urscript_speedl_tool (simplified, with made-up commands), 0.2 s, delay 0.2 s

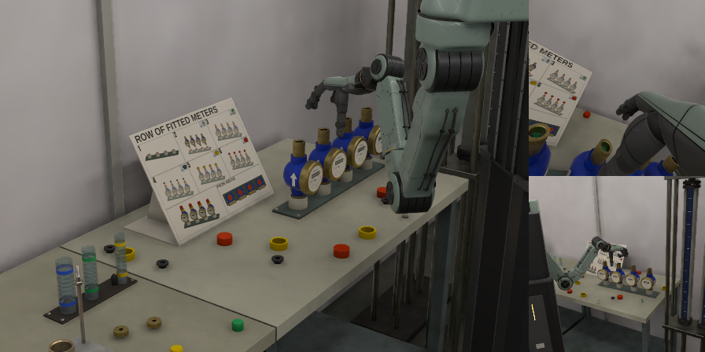R 174 708 2248, -27 94 21, -52 -33 79, 115, tips 20 -13 148, 31 125 149, 8 125 150, -14 49 80. Base. Camera 941, 0 37 93, 100 0 0

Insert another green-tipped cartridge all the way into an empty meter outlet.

speedl(in_tool([-0.060, -0.165, -0.035, 0.35, -0.09, -0.17]), a=5)
rq_move(56)
set_thumb([-0.004, 0.033, 0.001])
set_index([-0.001, -0.034, 0.000])
set_middle([0.000, -0.036, 0.000])
set_ring([0.000, 0.000, 0.000])
set_base([0.000, 0.000, 0.00])
